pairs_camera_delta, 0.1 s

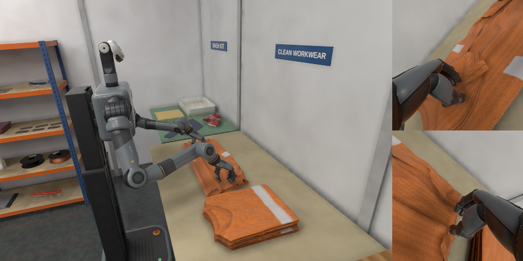R 149 257 1269, 3 93 37, 97 -12 22, 34, tips 17 21 123, 26 72 125, 6 72 125, -15 72 121. L 21 129 1698, 8 93 37, -99 3 12, 30, tips 17 -24 124, 26 -70 125, 6 -70 124, -15 -70 121. Base. Camera 791, -6 -92 -38

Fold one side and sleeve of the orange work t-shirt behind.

R: position x=+0 y=+0 z=+0 grip=+1 thumb thumb_x=+0 thumb_y=+0 thumb_z=+0 index index_x=+0 index_y=+1 index_z=+0 middle middle_x=+0 middle_y=+0 middle_z=+0 ring ring_x=+0 ring_y=+0 ring_z=+0 | L: position x=+0 y=+1 z=+0 grip=+1 thumb thumb_x=+0 thumb_y=+0 thumb_z=+0 index index_x=+0 index_y=+0 index_z=+0 middle middle_x=+0 middle_y=+0 middle_z=+0 ring ring_x=+0 ring_y=+0 ring_z=+0
